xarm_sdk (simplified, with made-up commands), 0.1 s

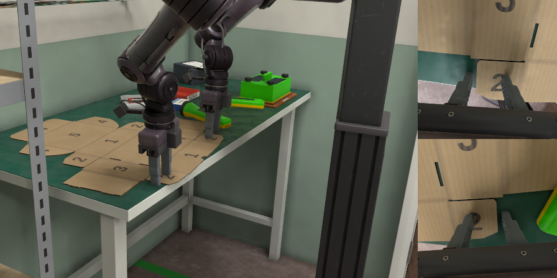R 290 -81 15, 0 9 -100, 1 -100 -9, 44. L 287 253 15, 0 -9 -100, 1 -100 9, 44. Base. Camera -151 1157 458, 32 -89 -33, -93 -36 4
right.set_servo_cartesian([290.4, -80.9, 14.6, -175.1, -0.1, 0.8])
right.set_gripper_position(343)
left.set_servo_cartesian([286.8, 253.5, 14.9, 174.9, 0.1, 0.7])
left.set_gripper_position(344)
base.move(0.0, 0.0, 0.0)

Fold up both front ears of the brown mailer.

right.set_servo_cartesian([289.8, -78.6, 10.4, -175.0, -0.2, 0.8])
left.set_servo_cartesian([286.7, 250.3, 11.5, 174.8, 0.0, 0.8])
left.set_gripper_position(347)
base.move(0.0, 0.1, 0.0)
